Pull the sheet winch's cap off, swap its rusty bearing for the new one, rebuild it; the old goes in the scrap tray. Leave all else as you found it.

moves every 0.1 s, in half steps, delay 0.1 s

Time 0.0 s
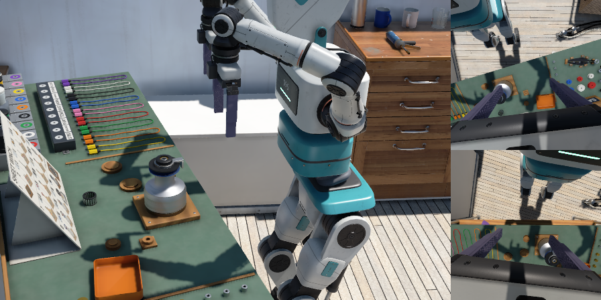C530 R492698696500600500523500403128e507644768 L502687603500600500523500403128e570641581

hold
B505500496
B518500487
B534499477
B544499470
B545499469
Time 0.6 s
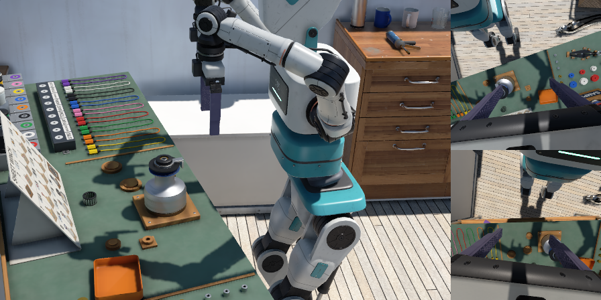C530 R483698698499600500518500402128e503644769 L489686605499600500518500402128e559641580

B537499474
B521499485
hold
hold
hold
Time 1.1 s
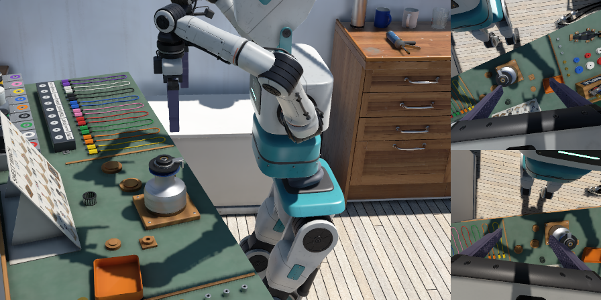C530 R470698702500600500512500401128e493644773 L469687609500600500512500401128e534641579

hold
hold
hold
hold
hold
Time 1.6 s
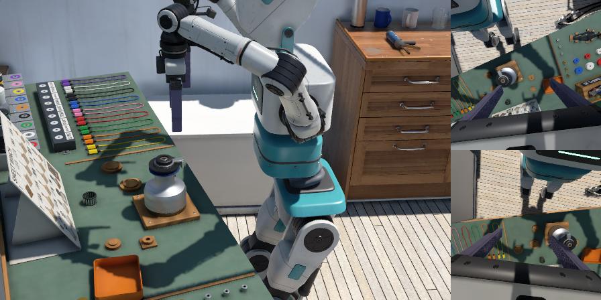C530 R471698702500600500512500401128e493644773 L470687609500600500512500401128e535642579

hold
R499506499500502497500 L497510508500498500495e490508495
R496512496500506492496 L492524521500494500482e479516492
R492522491501512483500 L484544539500490500500e466522493
R489530488503518476493 L477560555500486500469e462516502
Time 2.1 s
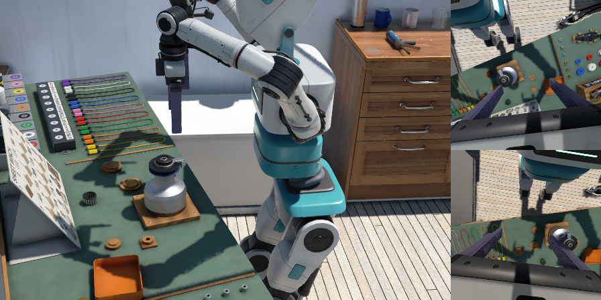C530 R470700701504600500508500400128e492645772 L469690612500600500515500401115e533643578

R487536485501520475500 L474570567500484500500e462504515
R488538484500522473500 L474572569500484500485e462498526
R488538484499522472500 L474574569500484500500e460500530
R487536482499522472495 L474576569501482501485e457502533
R485536481496522471500 L475578565503482500500e456504534
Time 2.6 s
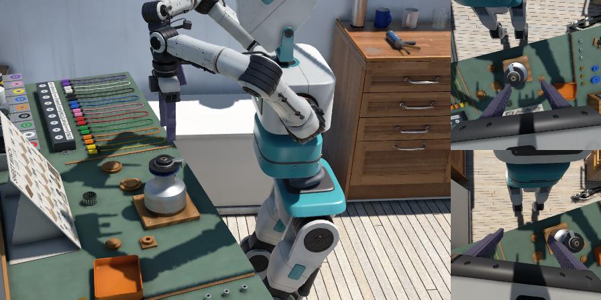C530 R467710697530595497489500401116e484652765 L462710631500600499530499405070e522645584

R487536479494522473497 L477578558503484500500e457508533
R487536479493522474500 L484570539e465512521
R486534478492520473497 L492558518
R486534478492522473500 L497534505501500501500
R486534478490522474497 L500514500
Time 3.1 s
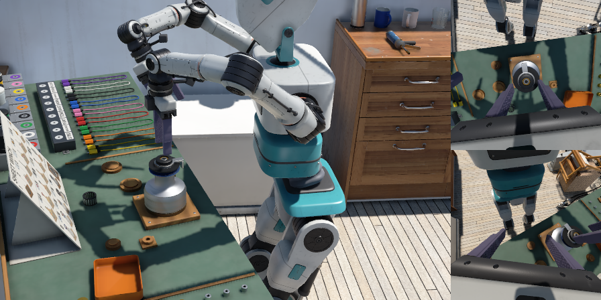C530 R463719692552584483469500405110e475663762 L458728642501600500538500408065e512647591

R484534479489522475500
R483534478489522475497
R483532478487522474500
R483532478486522475497
R480532478484522476500
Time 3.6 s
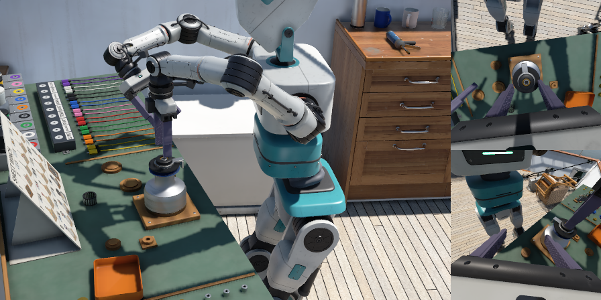C530 R458729685566564460448500415101e469681762 L458729641500600500538500408065e512648590

R480532478484522476497
R480532478483522478500
R479532476483522478497
R479532476481522479500e496550501
R479532476481522479497
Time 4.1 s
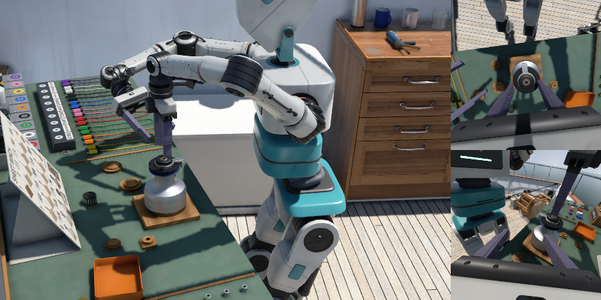C530 R453737679567543439433500426095e468693763 L458729641500600500538500408065e512648590

R479530476480522481500
R480528478478522482497
R483524475478522482500
R486522472477522483497
R490518471475522485500
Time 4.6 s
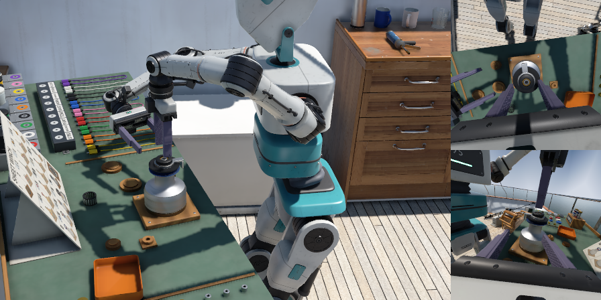C530 R447745673558517420419500441086e468708764 L458729641500600500538500408065e512648590

R493516468478520485500
R506522449486512491500
R519526432
R522516440
R518506463
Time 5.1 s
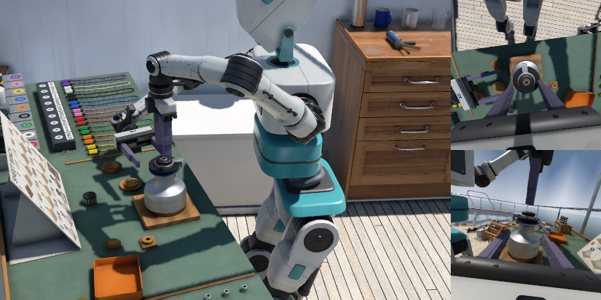C530 R448750659549501413413500451086e471721762 L458729641500600500538500408065e512648590

R509502484
hold
hold
R508500488e497492497 L500512500
R517498471 L501526501
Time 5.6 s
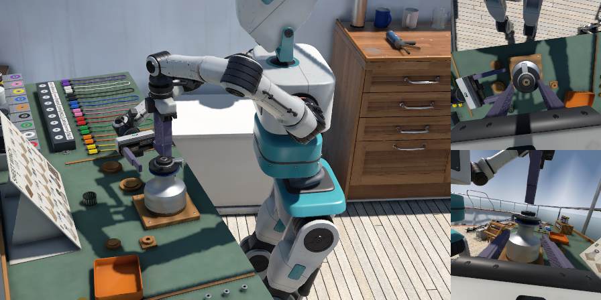C530 R450751656549502413413500451086e470721760 L458729641500600500538500408065e512648590

R531498445 L503538500
R541500429 L503542500
R540500431 L500528500e488520492
R530500446500502500460 L500512500500500500460e491518490
R516500470500502500460 L500502500500500500460e496510493
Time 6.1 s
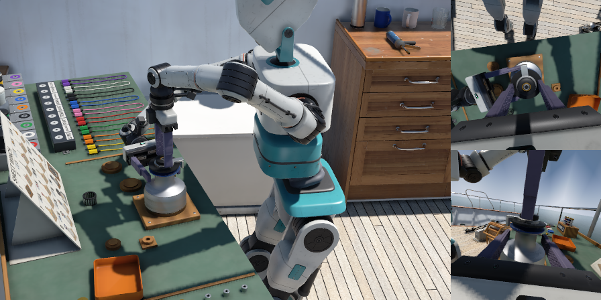C530 R459751640549502413413500451086e470722754 L458738642500600500538500408065e509651589

R506500489500500500460 L500500500500500500460
L499500501500500500460
R500500500 L497500503500500500490
R500500500500500500460 L497500503501500501490
R500500500500500500490 L497500503501500501490
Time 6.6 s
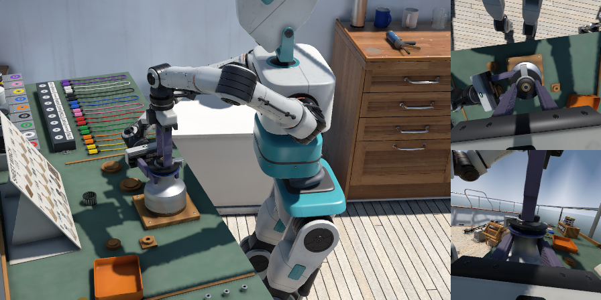C530 R460751637549502413413500451058e470722752 L459738641500600500538500408049e508653588

R500500500500500500490
R499500501500500500490
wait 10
L497490503
L498478504
L500460503
L499456501
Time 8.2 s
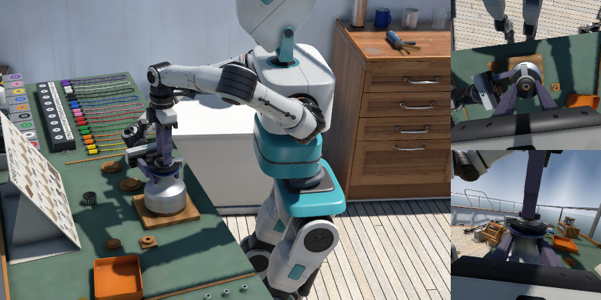C530 R460751637549502413413500451058e470722752 L459736641500600500538500408049e509652588

L500462500
L500470500
L500482500
hold
hold
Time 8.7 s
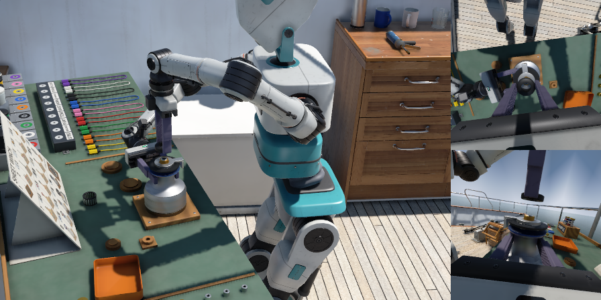C530 R460751637549502413413500451058e470722752 L459727642500600500538500408049e511650588

hold
L510504491500494500500
L522508480500488500500e522494483
L540512464500480500500
L555520451499472499500
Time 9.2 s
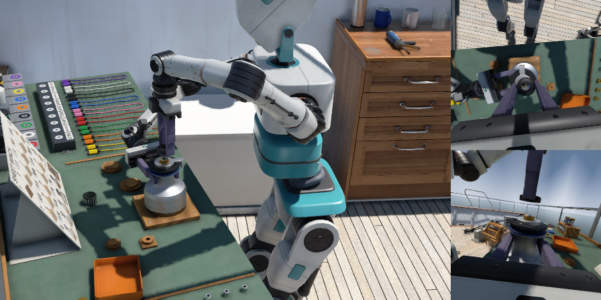C530 R460751637549502413413500451058e470722752 L462728639500600500544500410049e513649586

L562530447499468499500e549524437
R499498501 L561536448500466500500e543544432
R499488501 L555542451500464500500e539550436
R500476503 L551548455499466499500e536552444
R501456501 L549560459499474499500e531562448
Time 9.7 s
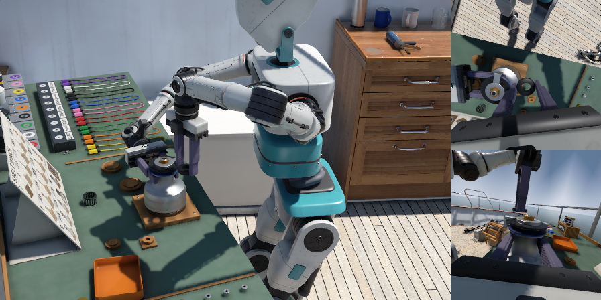C530 R460751638549503413413500451058e470722752 L477738624499600500570501428049e526657570

R500440500 L546572461499482499500e528574451
R500424500 L539584468e521578457
R500414500 L533594473e516574467
R500406500 L524598481500500500500e510562478
R501404501 L516598488e501556486
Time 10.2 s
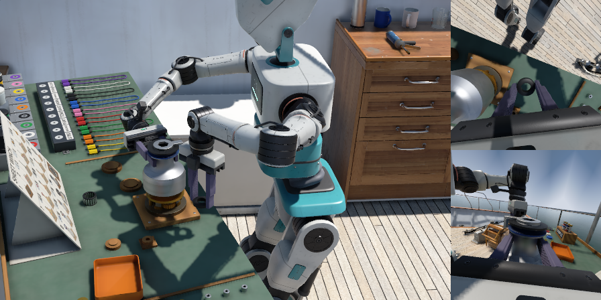C530 R460734638549503413413500451058e468714757 L488760615501600500577500437049e532677557

R501396501 L509592495e490548492
R501390501 L503578497e487544498
R500402508 L501554499
R499424520e503462521 L500532500500500500517
R495450542e507472534 L500514503
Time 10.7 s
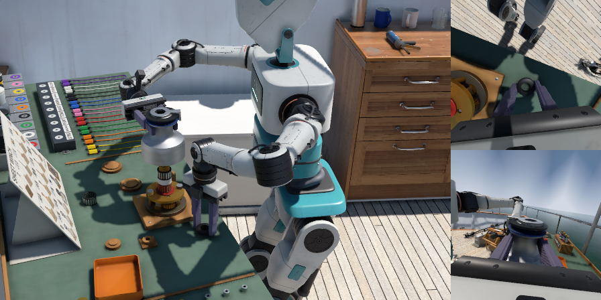C530 R460708639549503413413500451058e467699761 L489781614501600500577500437049e531689555

R492476566499502499500e513486556 L501504501
R487494590e520498573
R486498604497502500500e527504581
R486502610e530500575
R486502607e533500570
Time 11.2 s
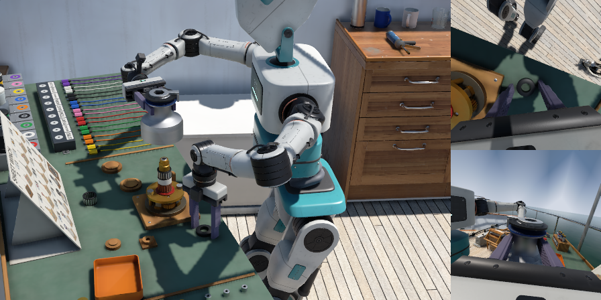C530 R457704661547502412412500453058e472696777 L489782614501600500577499437066e530689556

R488500597500502500500e531504561 L500498500
R490500584e528500552 Le501502499
R494502562e522500534
R495498537499500499500e510506518
R498494515e503504506
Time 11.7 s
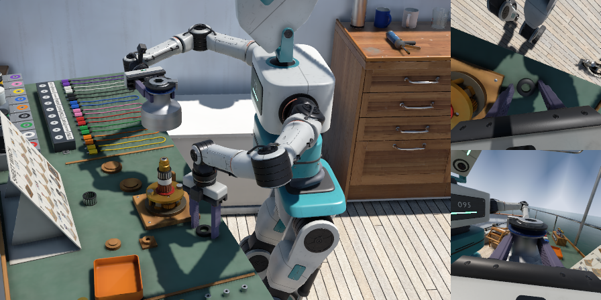C530 R455705683546503411411500454058e480696792 L489782614501600500577499437066e530690556

Re501500501 Le501502499
hold
hold
hold
hold
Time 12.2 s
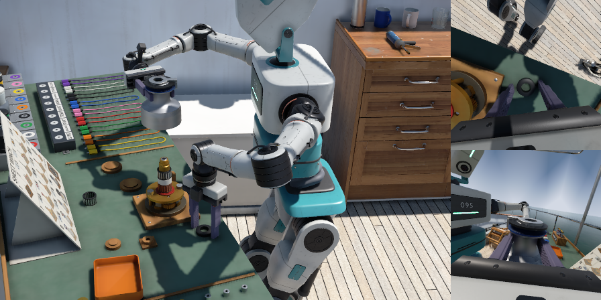C530 R454705684546503411411500454058e480696793 L489782614501600500577500437066e530690556

R503496500
R504494499
R504494499497500500500
hold
R500496500499500499500
R500496500
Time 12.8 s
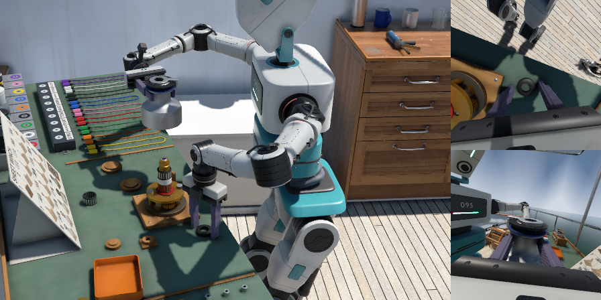C530 R455705684546502411411500454058e481696793 L489782614501600500577499437066e530690556

L500492500
L500476500
L499450501
L498422504
L492402510
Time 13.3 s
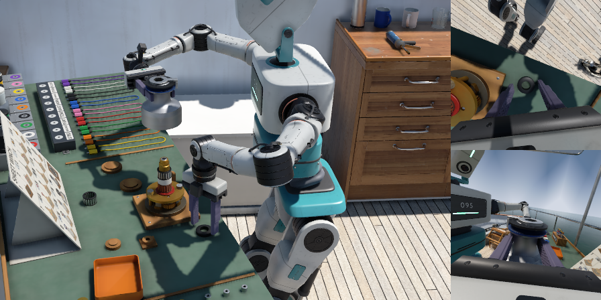C530 R455705684546502411411500454058e481696793 L489776614501600500578500437066e531688555

L482394516500500500500e492458510
L473396524500504500500e479446519
L466402531500512500500
L458412537500520500497
L451420544500530500500
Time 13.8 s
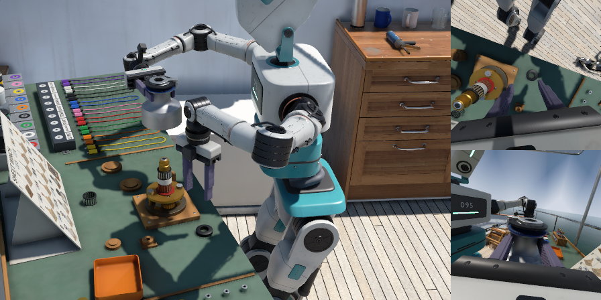C530 R455706684546502411411500454058e481696793 L483749619500600500575500434066e528677559

L443428551500536500500
L436434557500538500500
L435446559500538500496
L435460556501536501500e443474562
L445486547501528501500
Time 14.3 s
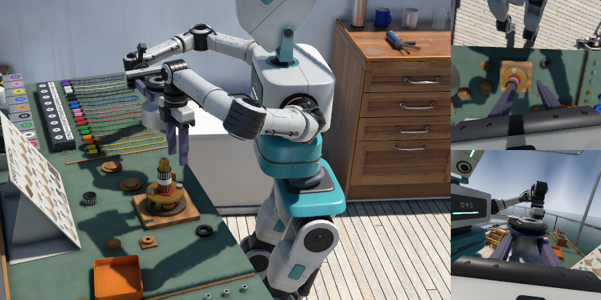C530 R455705684546502411411500454058e481696793 L468730633501600500549499413059e512666573

L463518533500516503500
L479544519500508503500
L490558507
L499550501
L500526500
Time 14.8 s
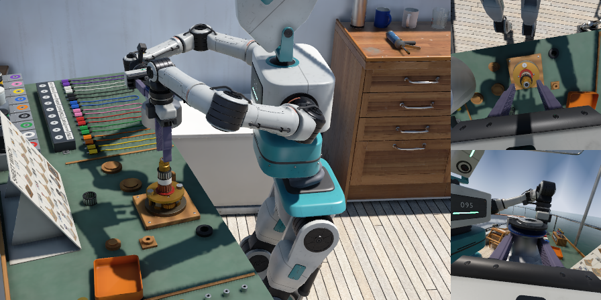C530 R455705684546502411411500454058e481696793 L458735642501600500536499407059e503668582

hold
hold
hold
L503500500
hold
L500506500
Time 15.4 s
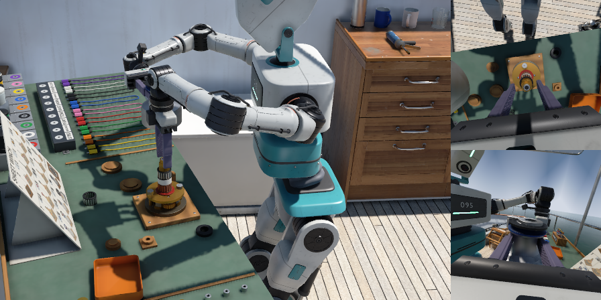C530 R455705684546502411411500454058e481696793 L458739642500600500536500407059e503669581

L500516500
L503530500
L503540500e496510498
L503540500
L500532500500500500460
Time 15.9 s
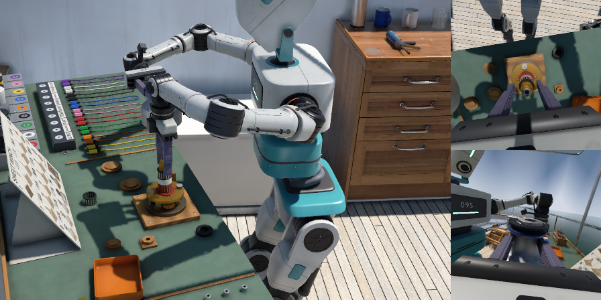C530 R455705684546502411411500454058e481696793 L459746642500600500536500407059e502671581

L500520500500500500460
L501510499500500500460
hold
L500500503501500501460
L500500503500500500490
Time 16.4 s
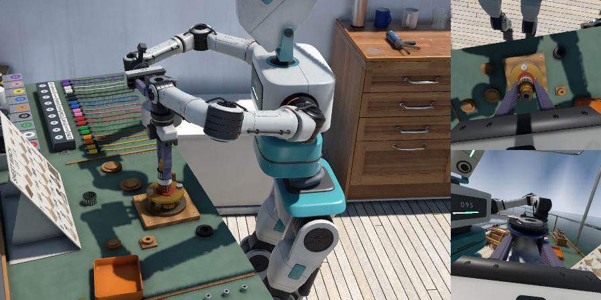C530 R455705684546502411411500454058e481696793 L459750641500600500536500407042e501673580

L500500503500500500490
L500500503500500500490
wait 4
L500486503
L500468503
L500440503
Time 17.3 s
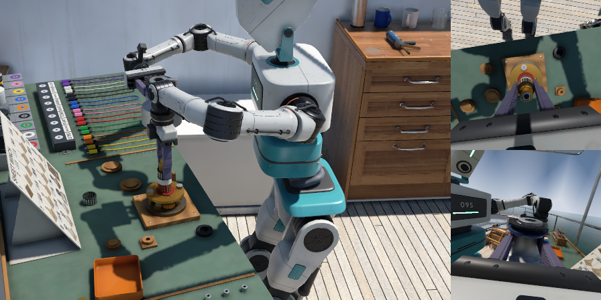C530 R455705684546502411411500454058e481696793 L459749641501600499536499407042e501673581

L500418503
L500412500e515464505
L503424495e518466502
L508456479501502501500
L515490463500506500500
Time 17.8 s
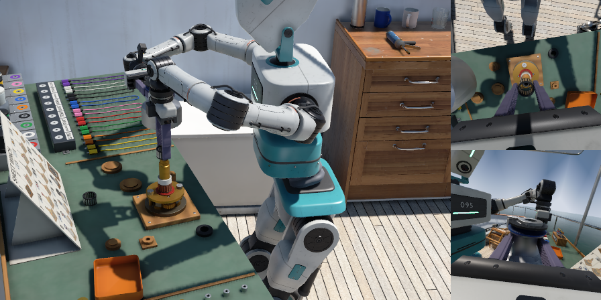C530 R455705684546502411411500454058e481696793 L459729640500600500536500407042e506665580

L521522443500508500500
L527542428500508500500
L530552419499510499500
L531556418499510499500e554538446
L528562424500510500500e555540451
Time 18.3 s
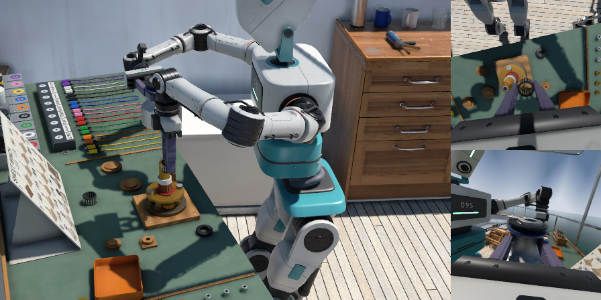C530 R455705684546502411411500454058e481696793 L464737625500600500529500404042e514672569

L526568431500510500500e552538459
L523578439499508499500
L520586450497506500500
L515592463499504501500
L510594475
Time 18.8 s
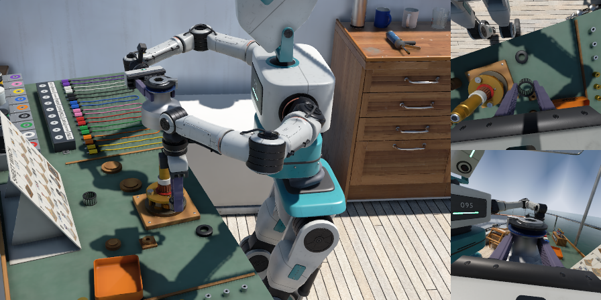C530 R455705684546502411411500454058e481696793 L471757607501600500521500402042e527683558

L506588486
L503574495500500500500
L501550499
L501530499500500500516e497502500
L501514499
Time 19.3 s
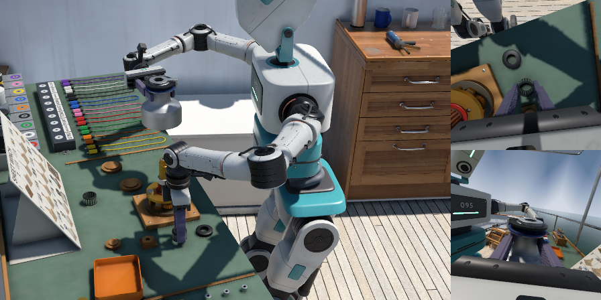C530 R455705684546502411411500454058e481696793 L472779603501600500520500402042e527691556

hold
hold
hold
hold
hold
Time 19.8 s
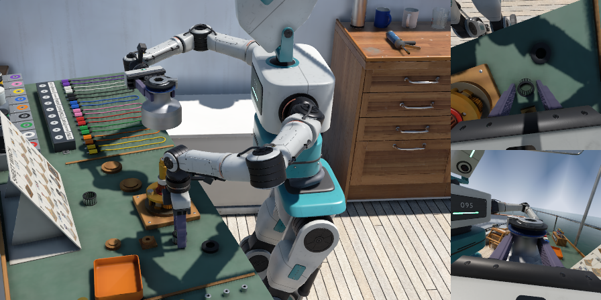C530 R455705684546502411411500454058e481696793 L472781603501600500520500402058e527691557

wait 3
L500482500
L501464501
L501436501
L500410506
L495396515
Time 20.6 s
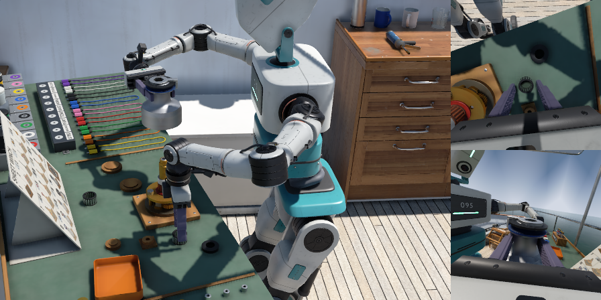C530 R455705684546502411411500454058e481696793 L472773603500600500520500402058e528689556

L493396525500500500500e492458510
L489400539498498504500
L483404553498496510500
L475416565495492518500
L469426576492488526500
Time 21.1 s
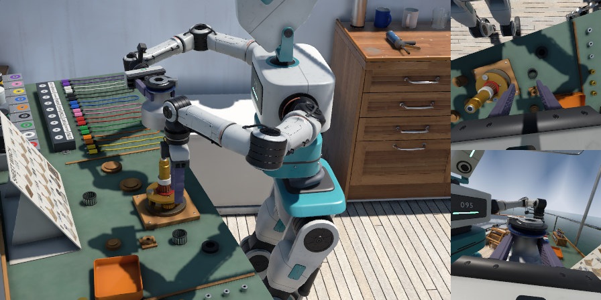C530 R455705684546502411411500454058e481696793 L469745612496600499522500402058e526679560

L466438585491486529500e456442547
L464450589491486529500e452440557
L467464583493488528500e451448563
L472482574494492524500e456462561
L482516549496494514500
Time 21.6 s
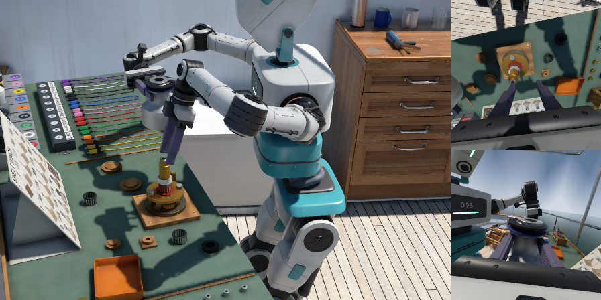C530 R455705684546502411411500454058e481696793 L460729634471595489534499406058e513664574

L490550525
L495582510501500501500
L500598500
L503588500
L503564500500500500460e484524503
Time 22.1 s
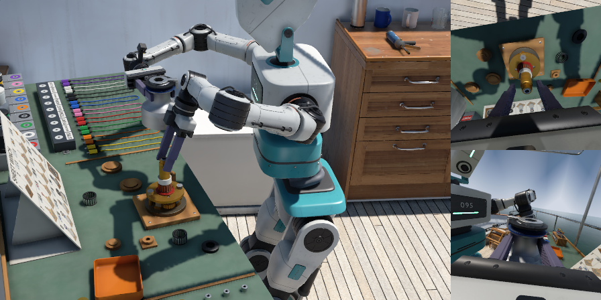C530 R455705684546502411411500454058e481696793 L457745641466593486536500407058e504667581

L501536501500500500460e491510502
L500514500500500500460
hold
hold
L501498501501502501460
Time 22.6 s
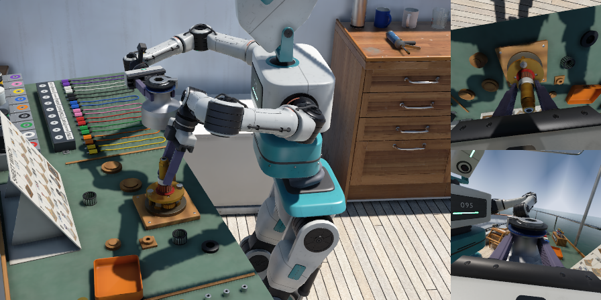C530 R455705684546502411411500454058e481696793 L458754641466593486537499407041e502671581

hold
hold
hold
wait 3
L500484503
L500464503
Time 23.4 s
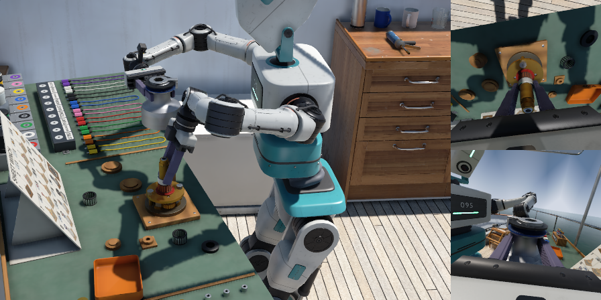C530 R455705684546502411411500454058e481696793 L458754641466593487536500407041e502671581

L501432501
L500408503
L499400501
L494408503e522462504
L480438505501502501500
